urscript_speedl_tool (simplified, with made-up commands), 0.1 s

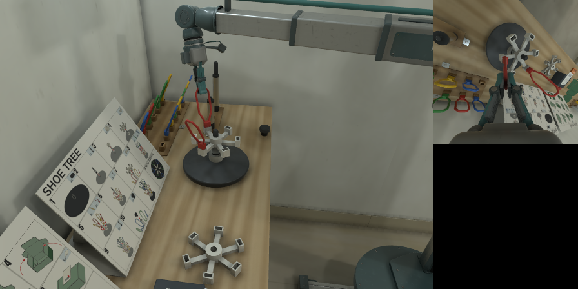R -52 507 1015, 15 93 -34, 38 -37 -85, 5. Base. Camera 749, 0 59 81, 100 1 0

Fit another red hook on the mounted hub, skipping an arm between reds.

speedl(in_tool([0.000, 0.000, 0.000, 0.00, 0.00, 0.00]), a=5)
rq_move(255)
set_base([0.000, 0.000, 0.00])
